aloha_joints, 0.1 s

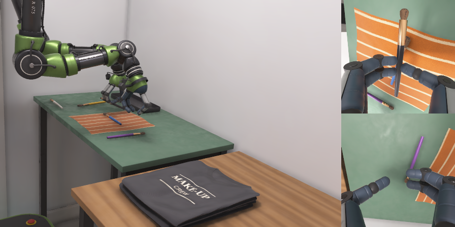R joints 9 -11 115 -36 -85 -117, 402 -340 113, 0 0 -100, -26 97 0, 28, tips 0 -23 129, 12 22 131, -12 22 131. L joints -35 13 80 -17 -79 -136, 461 -39 63, -31 -1 -95, 94 15 -31, 5, tips 0 13 127, 12 -10 130, -12 -9 130. Torso joints 748. Base. Camera -342 -1498 534, 60 75 -28, 80 -60 10
[-0.612, 0.234, 1.400, -0.294, -1.384, -2.371, 0.04, 0.000, 0.013, 0.127, 0.012, -0.010, 0.130, -0.012, -0.009, 0.130, 0.165, -0.198, 2.002, -0.627, -1.486, -2.047, 0.22, 0.000, -0.023, 0.129, 0.012, 0.022, 0.131, -0.012, 0.022, 0.131, 0.748, 0.000, 0.000, 0.000]

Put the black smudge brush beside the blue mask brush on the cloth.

[-0.653, 0.324, 1.171, -0.224, -1.223, -2.454, 0.00, 0.000, 0.006, 0.123, 0.012, -0.004, 0.127, -0.012, -0.003, 0.126, 0.165, -0.198, 2.003, -0.626, -1.486, -2.047, 0.22, 0.000, -0.023, 0.129, 0.012, 0.022, 0.130, -0.012, 0.022, 0.130, 0.748, 0.000, 0.000, 0.000]
